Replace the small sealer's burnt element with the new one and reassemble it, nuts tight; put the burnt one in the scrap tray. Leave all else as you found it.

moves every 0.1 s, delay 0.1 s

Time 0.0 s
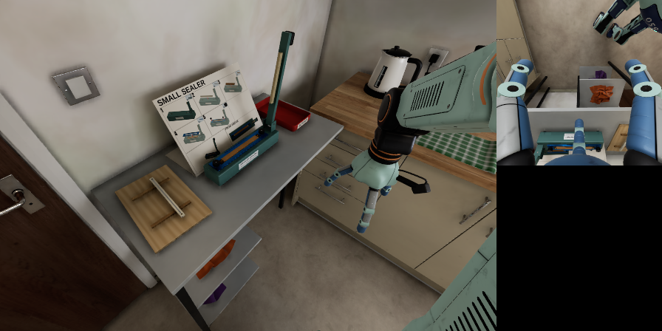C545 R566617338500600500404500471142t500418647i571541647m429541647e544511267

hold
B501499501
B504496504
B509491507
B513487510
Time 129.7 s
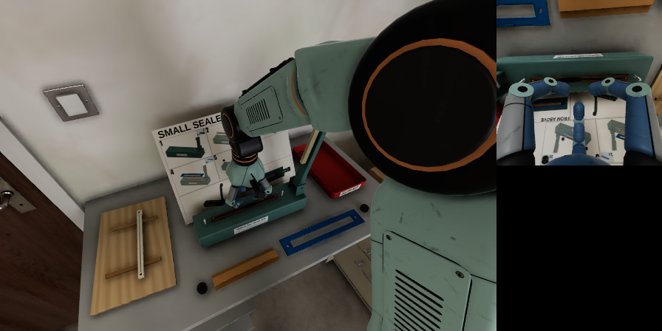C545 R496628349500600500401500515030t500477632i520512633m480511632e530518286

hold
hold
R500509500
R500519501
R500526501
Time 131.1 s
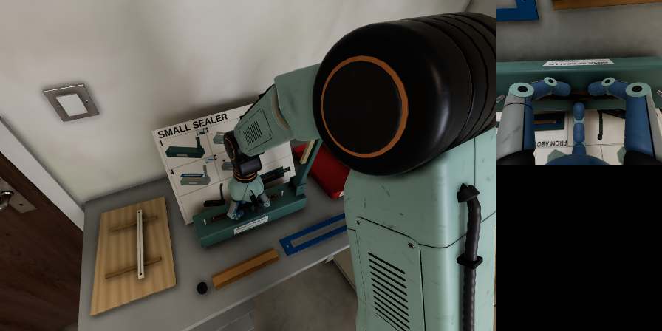C545 R496644350500600500401500515030t500477632i520512633m480511632e526522293

R500504500
R500504500
R500504500
R500499500
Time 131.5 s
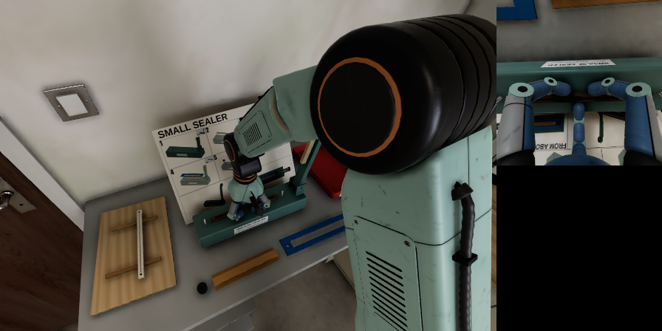C545 R496645350500600500401500515030t500477632i520511632m480511632e525523294

R500499500
hold
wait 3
Rt500505500i491495500m509495500
hold
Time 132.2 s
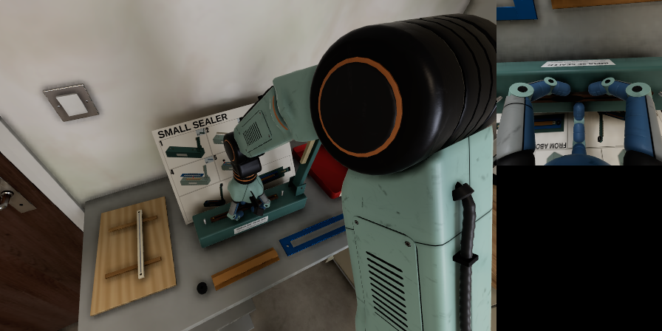C545 R496645350500600500401500515030t500477632i520512633m480511632e526523294

Ri495497500m504498500
Rt500503500i496498499m500501499
Rt500503500
R500501500t500504500
Rt500500499i497500498m503498498
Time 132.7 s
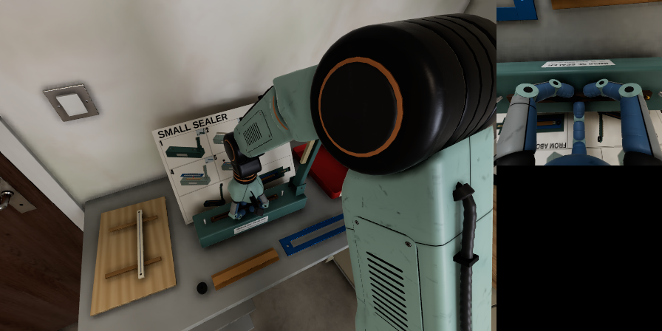C545 R496645350500600500401500515018t500484633i514507633m483509633e525523294

Rt500501498i495498497m506496497
R500501501
R500501500i495499498m505497498
R500501500i496501499m504498499
Rt500501500
hold
Rm505498498
R500502500t500502499i495501498m505497497
hold
R500501500
hold
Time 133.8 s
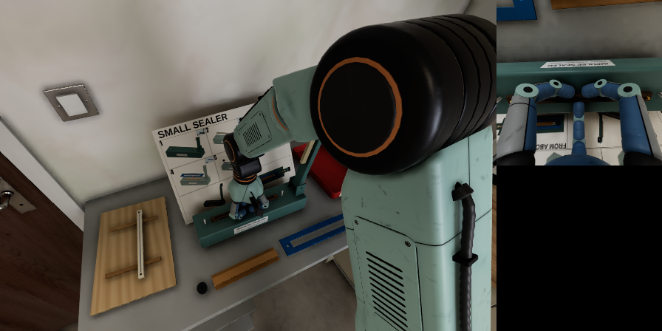C545 R496645350500600500401500515016t500484632i513505632m484508632e525523294

hold
R500500501
R501499501499500501500
Rt500501499i496502499m505497498
Ri495502498
R500500501t500502499
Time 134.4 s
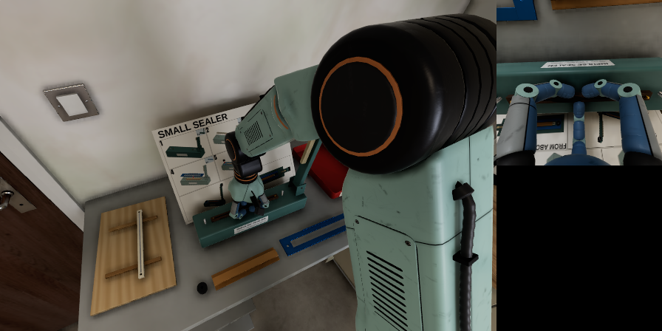C545 R496645350500600499401500515016t500484632i513506632m484509632e526523294

Rm505496497
hold
R500500500
hold
R500500499t500501499
Ri497502499m504497498
hold
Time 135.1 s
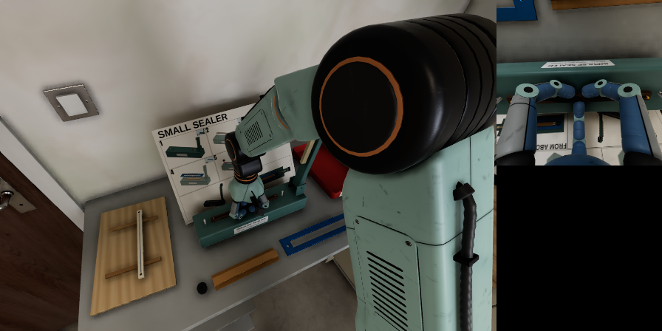C545 R496645350499600500401500515016t500484632i513506632m484509633e526523294

hold
R500499500
R500498500
R500496500
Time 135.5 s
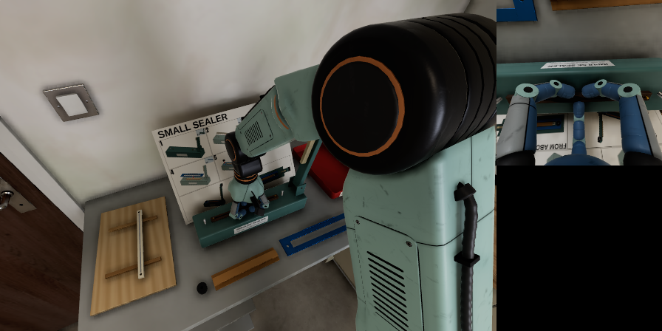C545 R496645349499600499401500515016t500484632i513506632m484509633e526523294

R500494500
R500492500
R500491500t499500500m505496497
R500489500
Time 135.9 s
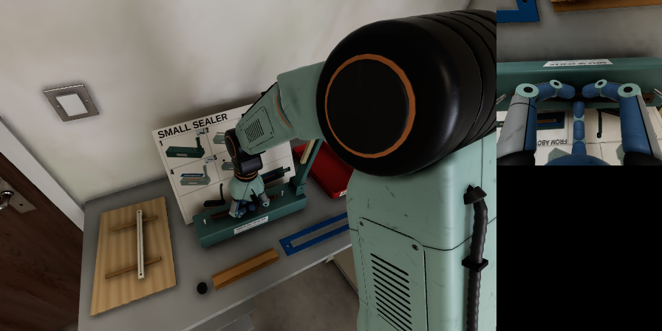C545 R496642349499600500401499515016t500484631i513506632m484509633e527522292

R500487500
R499491500
Ri497499498m505499498
R500500500500500499500
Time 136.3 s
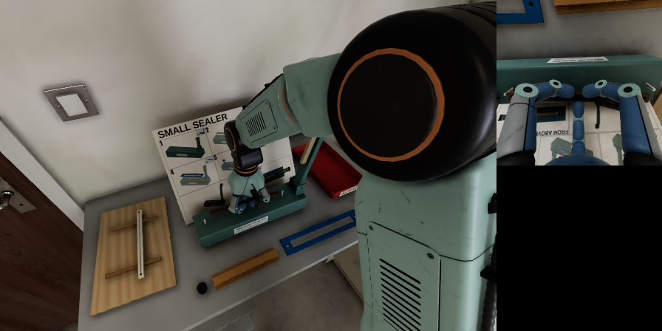C545 R496637349499600500401499515017t500483632i513506632m484508633e528520290

hold
hold
R507494499500503501500
R516489497499506502500
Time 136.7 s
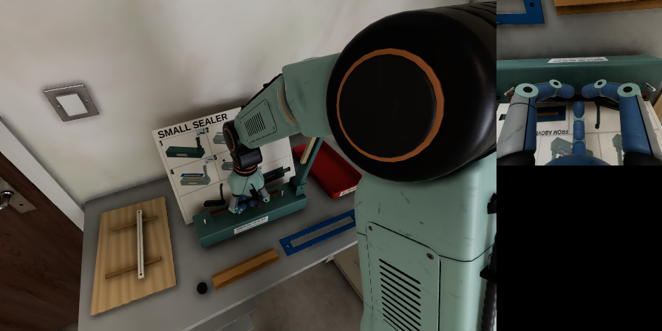C545 R496637349500600500401500515016t500483632i513505632m484508633e528520290

R530491494498510503500m504498498
R544496491498514503500i497501499
R551497491497516504500
R552498491497517504500
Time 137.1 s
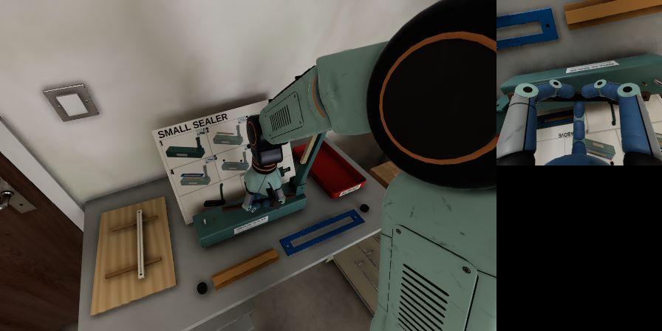C545 R506634347497600498404497527016t500483632i513505632m484509633e534517285

R552498492497516504500t500502499i496500498m505497497
R552498493497516504500
R553499495497516503500m506497497
R553499497497515503500
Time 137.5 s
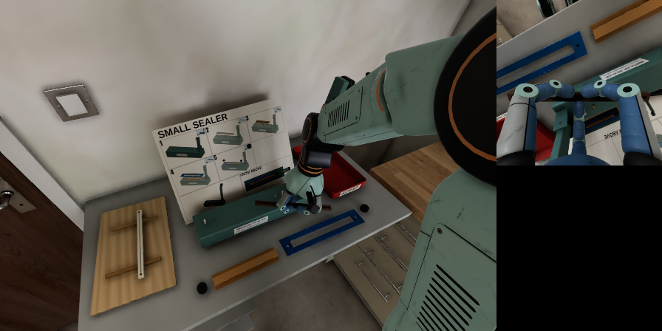C545 R532633343487599496416491554016t500484632i513505632m484509633e542514280

R553499500497516503500
R552500504497517503500
R548501509497517504500
R542502515497517504500
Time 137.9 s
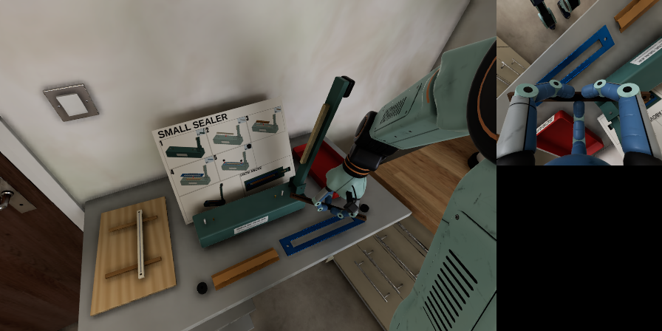C545 R554633342480598496432489573016t500484632i513505632m484509633e548515282

R533503524497517503500t500501499m505498497
R525504531497517504500
R515504538497517504500
R507504544497517504500t500502499m505497497
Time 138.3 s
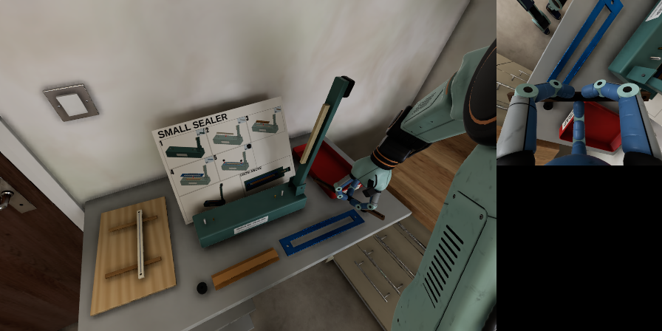C545 R569634352472596498454489588016t500484632i513505632m484509633e556520293

R498504548498516504500m506497497
R493504551498516504500
R489504552498515503500
R487505550499514503500
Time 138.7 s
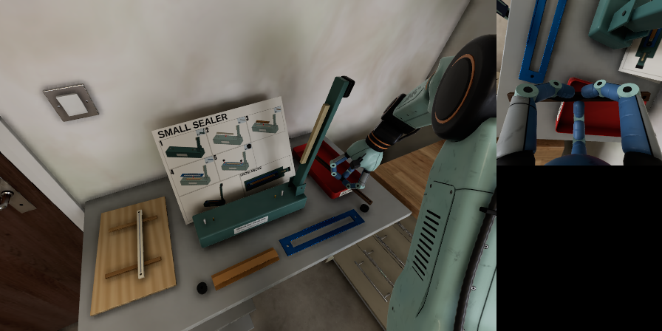C545 R570635373466594501479492597016t500484632i512505632m484509633e561529306

R487505548499514504500
R488506544499513504500
R491508532500510502500
R495508517500505501500
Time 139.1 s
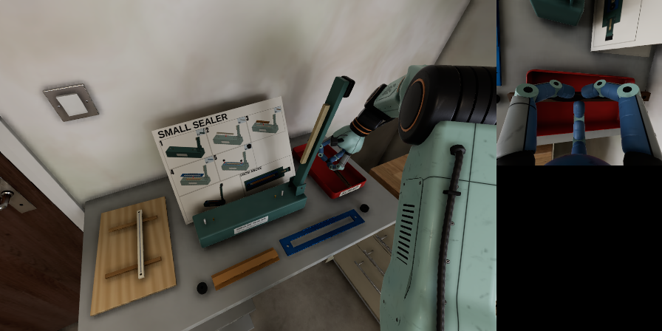C545 R565637394462592505500495600016t500484632i512505632m484509633e563541319

R498505507501502501500t500501499m505497497
R499503504501502501500i497501499m504497498
hold
Rm504498498
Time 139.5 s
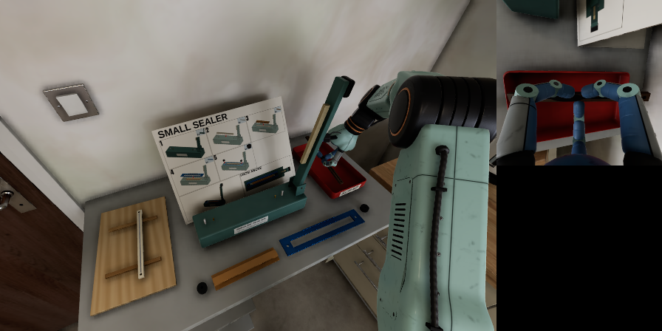C545 R564640400461592507505495600016t500484632i512505632m484509633e563545322

R500500500i497500499
hold
hold
R505505503
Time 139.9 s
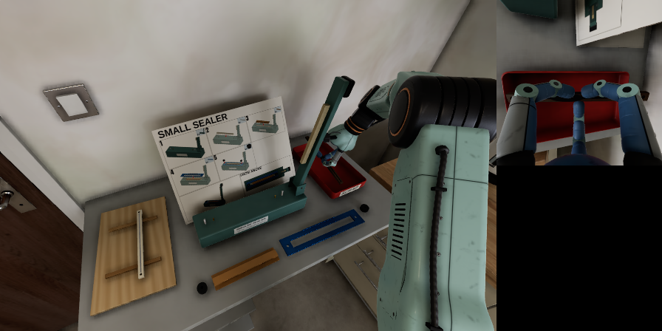C545 R564640400461592507506495600016t500484632i512505632m484509633e563545322

R510512505
R508519504
R503523502
R500520500
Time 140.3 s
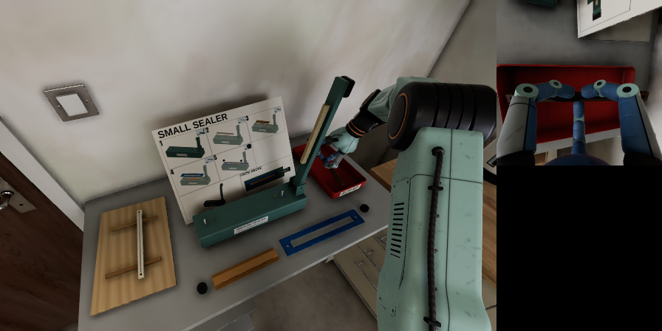C545 R566645401460592507506495600016t500484632i512505632m484509633e565548324

R499515500
R500508500
hold
R500499500
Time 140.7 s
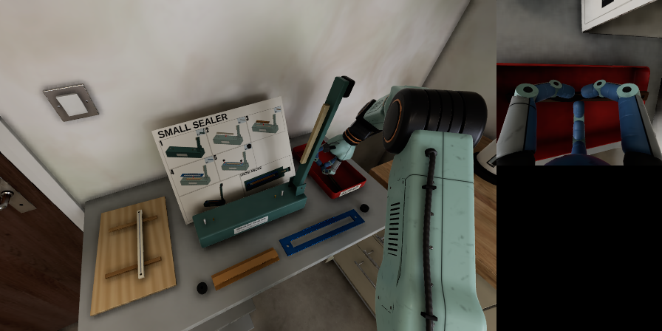C545 R566652401460592507506495600016t500484632i512505632m484509633e565552326

hold
R500500500
R500502500
R500505500
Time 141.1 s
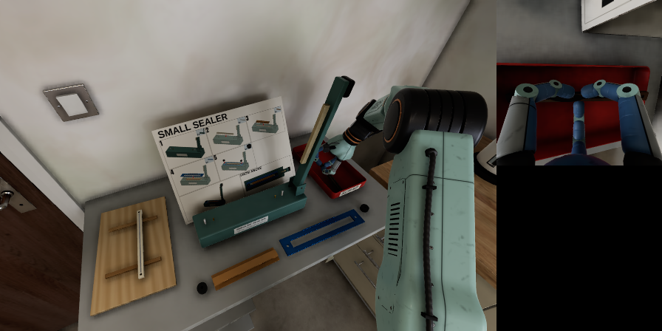C545 R566652401461592507506495600016t500484632i512505632m484509633e565551326

R500506500
R500505500
R500505500
R500505500
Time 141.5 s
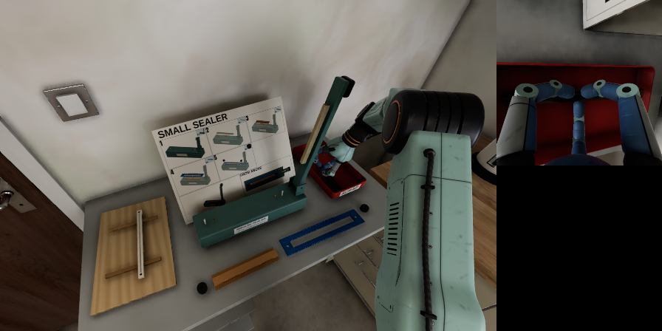C545 R566654401461592507506495600015t500484631i512505632m484509633e566552327

R500505500
R500505500
R500506500
R500506500
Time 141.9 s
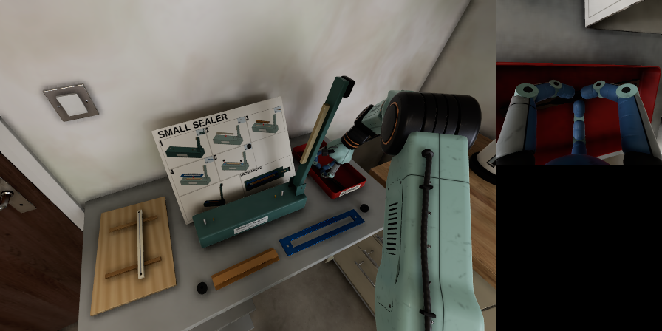C545 R566656401461592507506495600013t500484631i510505631m486508633e566554327

R500505500
R500500500t500502500
Rm501498500
hold
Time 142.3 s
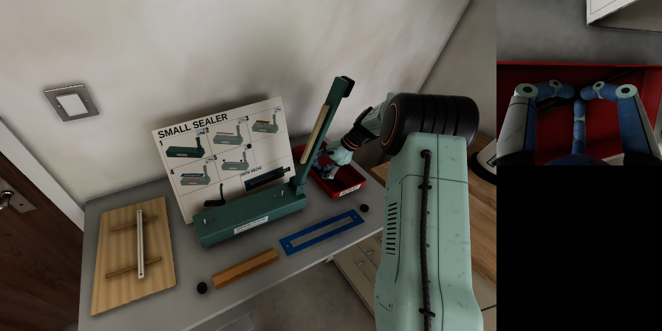C545 R567657401461592507506494600013t500483632i510505631m487509632e566554328

hold
hold
R500500500t500503498i499500500m501497499
Rt500502499m501498500
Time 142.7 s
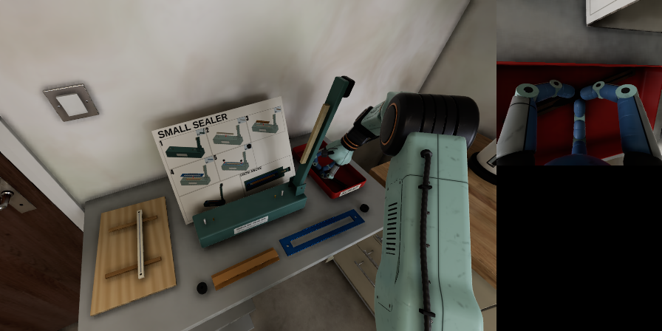C545 R566657401461592507506495600013t500484633i510505631m487509632e566554328

Rt500501500i500499500m500499500
Rt500498500i502501500m499501500
Rt500496500i504502500m497502500
Rt500494500i507504500m495503500
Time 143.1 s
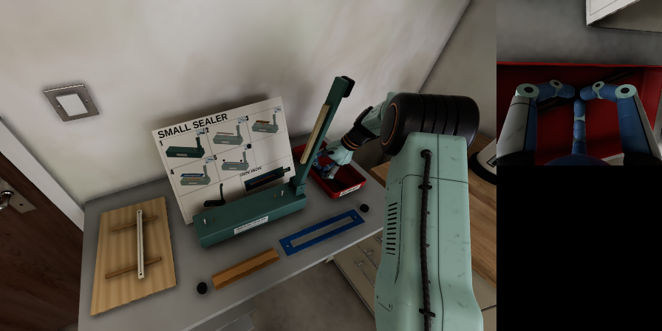C545 R566657401461592507506495600013t500484633i509505631m486509633e566554328

Ri508505501m493503500
Rm493503500
Rm494502500
R500498500i502501501
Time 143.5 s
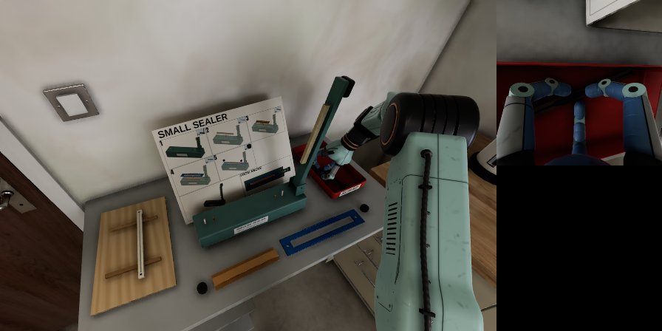C545 R566657401461592507506494600026t500478633i517510632m481511632e566554328

R500489500
R500478500m500499501
R500470499m503499501
R500470495500498500500i501501500m503499500
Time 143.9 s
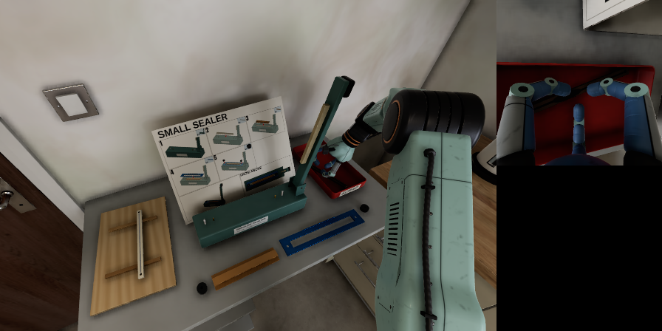C545 R566652401461592507506494600030t500478633i519511632m478513632e565551326

R499480482501492499500
R498491469503486499500
R497495462503483499500
R496496460503482499500
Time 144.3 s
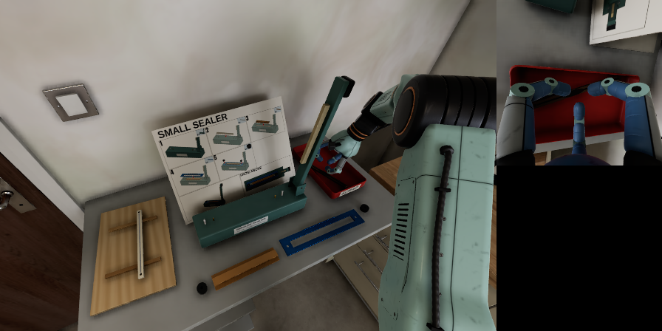C545 R566643394461592506495492600029t500478633i520511633m480512632e564543320

R495496460503481500500
R493496459503481500500
R491496459503481499500
R489496461503482499500
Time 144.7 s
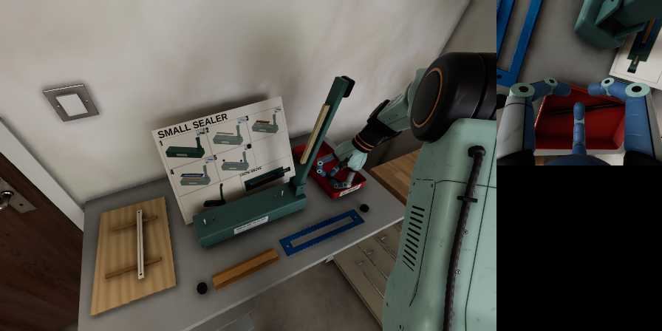C545 R563641376461592500467486594029t500478633i520512633m480512632e561533311

R486496462503482499500
R483496465503482499500
R480496467503481499500
R477496469502481499500
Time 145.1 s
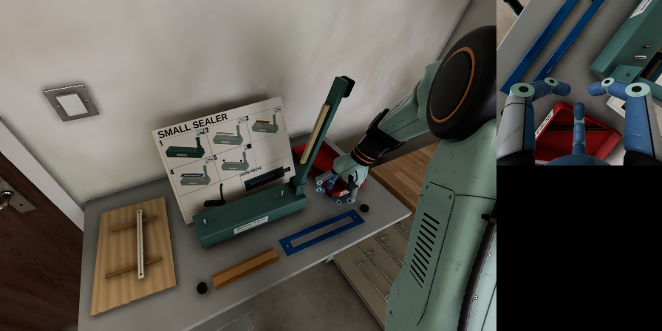C545 R557640359464593495443482580029t500478633i520512633m480512632e556525301

R474496471503482499500
R471496474503482499500
R469496476503482499500
R468496479503482499500
